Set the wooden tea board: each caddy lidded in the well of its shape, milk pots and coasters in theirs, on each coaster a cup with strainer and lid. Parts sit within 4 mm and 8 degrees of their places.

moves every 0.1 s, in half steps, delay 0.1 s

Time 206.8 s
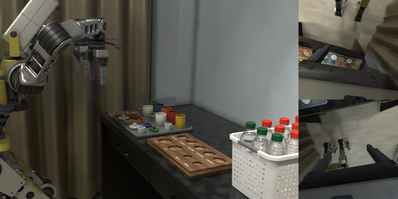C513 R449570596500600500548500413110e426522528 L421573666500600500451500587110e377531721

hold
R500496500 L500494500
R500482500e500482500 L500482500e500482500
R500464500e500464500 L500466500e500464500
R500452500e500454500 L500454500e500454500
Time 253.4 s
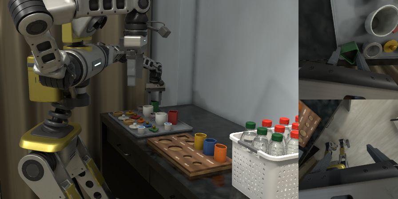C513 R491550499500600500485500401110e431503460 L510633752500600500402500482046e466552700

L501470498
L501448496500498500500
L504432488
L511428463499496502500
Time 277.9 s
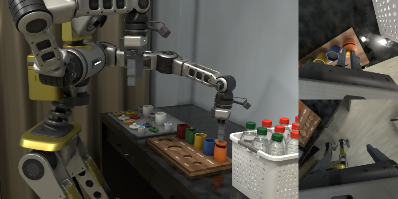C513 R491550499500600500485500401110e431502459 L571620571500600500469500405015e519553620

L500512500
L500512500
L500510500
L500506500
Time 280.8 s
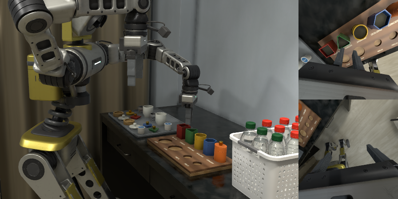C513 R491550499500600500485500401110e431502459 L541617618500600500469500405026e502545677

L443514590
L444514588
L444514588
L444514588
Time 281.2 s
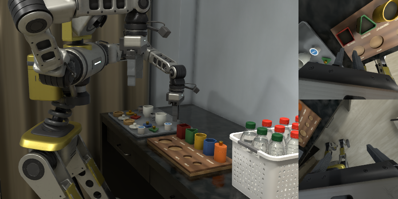C513 R491550499500600500485500401110e431502459 L529620638500600500469500405026e484547692

L444514588
L444514588
L443514590
L444514588
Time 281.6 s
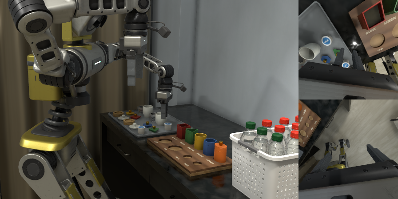C513 R491550499500600500485500401110e431502459 L516623657500600500469500405026e462548702

L446516590e397508512
L446516587e401510507
L450516578
L459518567
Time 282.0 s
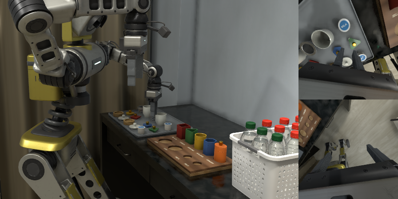C513 R490550499500600500485500401110e431502459 L504626676500600499469499405026e441550703

L469520550
L480520533
L491512515
hold
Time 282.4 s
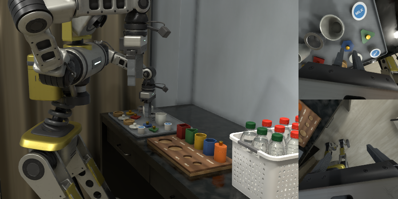C513 R491550499500600500485500401110e431502459 L500630683500600500469500405026e435549703

hold
L500500500
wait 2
L500512500
L500526500
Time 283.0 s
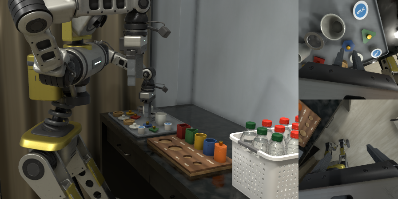C513 R490550499500600500485500401110e431502459 L500631683500600500469500405026e435549703

L500536500
L500540500
L500532500
L500522500
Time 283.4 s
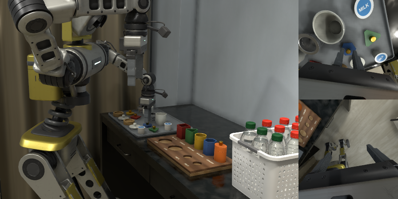C513 R491550499500600500485500401110e431502459 L500638683500600500469500405026e440549703

L500512500
L500506500
hold
hold
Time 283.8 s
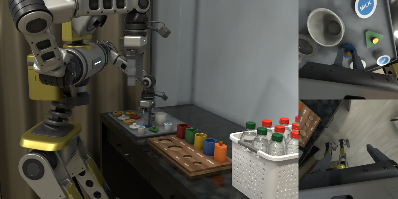C513 R491550499500600500485500401110e431502459 L500640683500600500469500405026e441549703

hold
L500500500500500500485
hold
hold
hold
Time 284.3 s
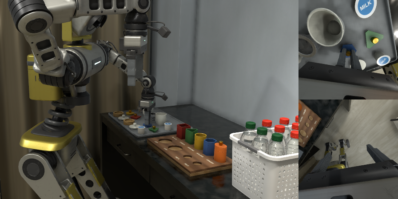C513 R491550499500600500485500401110e431502459 L500640683500600500469500405015e441549703

L500500500500500500496
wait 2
L500486500e486506499
L501468498
L506448489500504500500
L514434478500508500500
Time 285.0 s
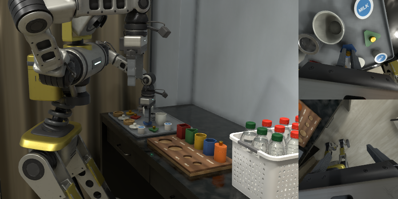C513 R490550499500600500485500401110e431502459 L500634682500600500468500405015e437550703

L530436455500512500500
L545446431500514500500
L555460416500514500500
L558474411500514500500
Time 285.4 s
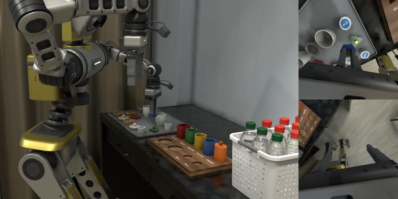C513 R491550499500600500485500401110e431502459 L509622669500600500459500409015e448549703

L558482411500514500500
L560486410500514500500
L558486408500514500500
Re502500501 L560486410498514499500e605486459
